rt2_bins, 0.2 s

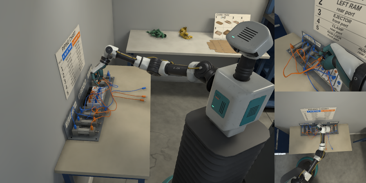R 474 -621 1063, 6 44 -90, 99 -14 0, 0, tips 5 50 118, 26 53 124, 7 45 63, -11 43 56, -22 41 51. Base. Camera 716 482 1864, -34 -71 -61, -91 42 2

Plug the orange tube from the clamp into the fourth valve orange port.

0 128 128 128 128 128 128 254 128 128 128 128 128 128 128 128 128 128 128 128 128 128 128 128 128 128
